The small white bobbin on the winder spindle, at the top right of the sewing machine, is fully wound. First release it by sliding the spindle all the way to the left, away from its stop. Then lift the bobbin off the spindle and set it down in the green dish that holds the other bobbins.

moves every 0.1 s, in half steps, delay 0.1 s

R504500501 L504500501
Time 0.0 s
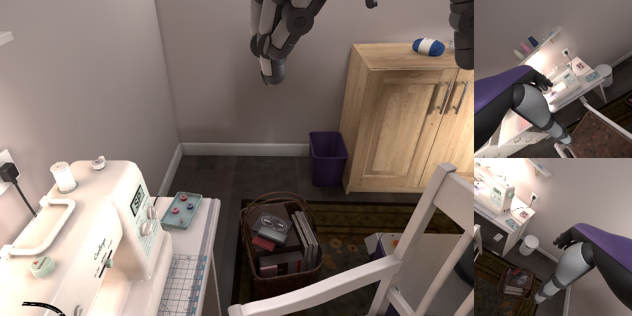C535 R563542490500600500400500508168t526482716i537682718m507683719r478684713l451681680e623486606 L535527337500600499600500491168t526518716i537318718m507317719r478316713l451319680e643514256

R504504499e497518492 L502504500
R502514498e496554488 L504514497e475526520
R502532498e497586484 L504530497e475542522
R504546499e499602484 L502544500e475554522
R504554501e499606484 L502554500e477558522
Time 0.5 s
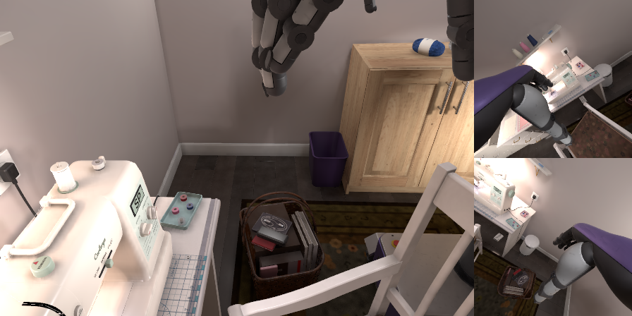C535 R563546490500600500400500508168t526481716i537682718m507683719r478684713l451681680e623495605 L535531337500600500600500491168t526518716i537318718m507317719r478316713l451319680e643518257

R504558499e499602484 L504556499e477560522
R502554498e499592484 L502550500e475558522
R502546498e497580484 L502542500e473554523
R504542499e497574484 L502540500e473550521
R504542499e498570486 L504540499e475550520
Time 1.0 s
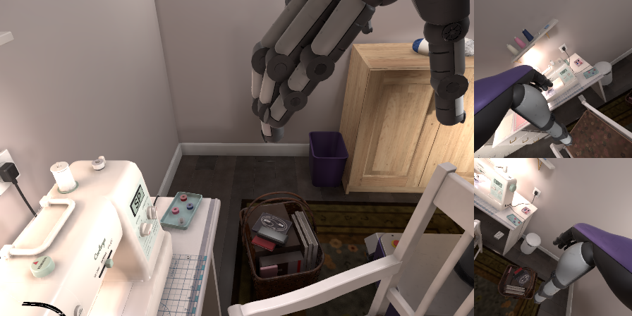C535 R563560490500600500400500508168t526481716i537682718m507683719r478684713l451681680e624520602 L535545337500600500600500491168t526518716i537318718m507317719r478316713l451319680e643532257

R504542499e498568486 L504542499e475550520
R502540500e497568484 L504542499e475550520
R502540498e497570484 L502542500e475548520
R502540500e497568484 L502538500e475546518
R504540499e497572482 L504538497e475548518
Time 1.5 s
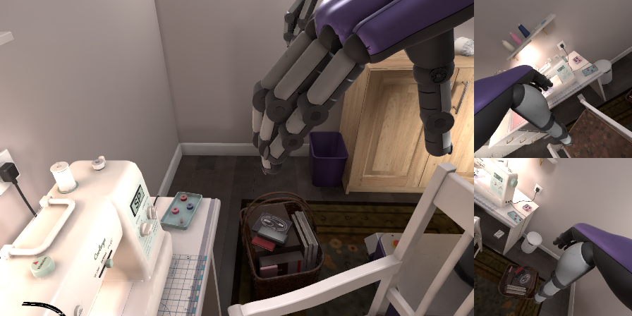C535 R563571490500600500400500508168t526481716i537682718m507683719r478684713l451681680e624539599 L535556338500600500600500491168t526518716i537318718m507317719r478316713l451319680e643544258

R504538499e496576478 L504536497e473550521
R504530499e494572475 L504528499e469546521
Re496554474 L502512500e471528521
Le475512520
hold
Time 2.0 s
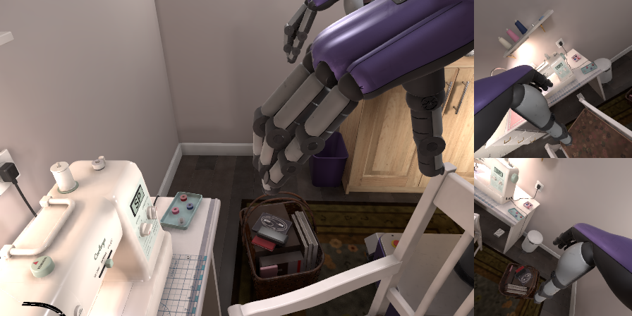C535 R563577490500600499400500508168t526481716i537682718m507683719r478684713l451681680e624558594 L535562338500600500600500491168t526518716i537318718m507317719r478316713l451319680e641554259

hold
hold
hold
Li499500500m500504500
Li496500500m500534495r500523502l501506503
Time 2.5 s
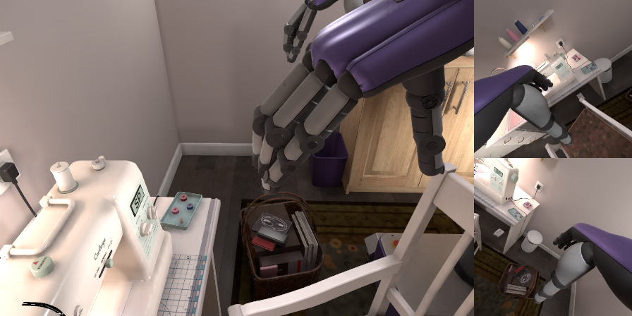C535 R563577490500600500400500508168t526481716i537682718m507683719r478684713l451681680e624558593 L535562338501600500600499491168t526518716i537318718m507317719r478316713l451319680e641554259

Li493500499m501582469r500568488l504547512
Li492500499m503592428r503603442l511596488
Lm504559424r505580414l512599436
Li497500500m502519451r503533426l506554421
Li499500500m501503483r501504465l502510449
